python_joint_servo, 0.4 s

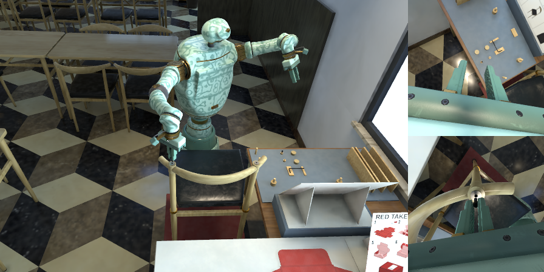R joints 107 53 -81 39 129 -133 -74, 536 -575 1108, 0 0 -100, -95 -30 0, 9. L joints 121 48 -83 108 127 -124 -63, 519 246 1224, 49 13 -86, 27 -96 1, 32. Torso joints 329. Base. Camera 1290 -1044 1976, -58 49 -65, 62 79 5
right.servo_j([1.864, 0.930, -1.410, 0.684, 2.251, -2.313, -1.287])
right.gripper.move(0.009)
left.servo_j([2.117, 0.830, -1.452, 1.878, 2.215, -2.173, -1.108])
left.gripper.move(0.032)
torso.move(0.329)
base.move(0.000, 0.000, 0.000)

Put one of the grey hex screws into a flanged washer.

right.servo_j([1.857, 0.933, -1.407, 0.686, 2.244, -2.302, -1.295])
right.gripper.move(0.000)
